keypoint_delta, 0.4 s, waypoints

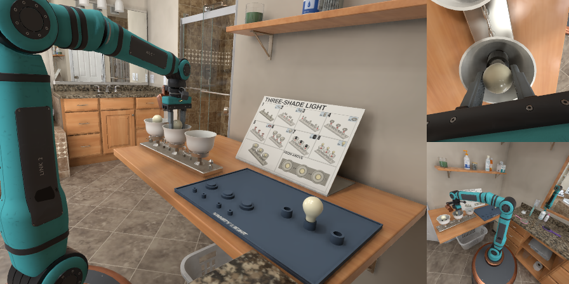R -138 220 1030, 0 100 0, -76 0 -65, 43. Base. Camera 1156, 1 26 97, 100 -5 0

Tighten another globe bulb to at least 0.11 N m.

R500500500507500441493500559 B500500500
